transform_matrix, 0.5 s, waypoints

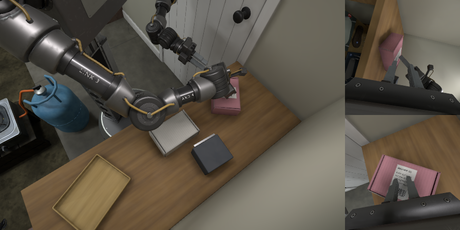R 589 72 80, 34 41 -85, 77 -64 0, 22. L 444 140 108, 96 -19 -21, 21 -4 98, 30. Base. Camera 528 -435 767, -15 39 -91, 91 40 2
right matrix: 0.540 0.771 0.337 0.589 0.656 -0.637 0.405 0.072 0.527 0.002 -0.850 0.080; gripper: 0.022
left matrix: 0.191 0.207 0.959 0.444 0.982 -0.042 -0.187 0.140 0.002 0.977 -0.211 0.108; gripper: 0.030
base: 0.000 0.000 0.000

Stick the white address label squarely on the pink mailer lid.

right matrix: 0.540 0.772 0.335 0.582 0.657 -0.635 0.406 0.071 0.526 0.001 -0.850 0.088
left matrix: 0.198 0.202 0.959 0.445 0.980 -0.043 -0.194 0.141 0.002 0.978 -0.206 0.107
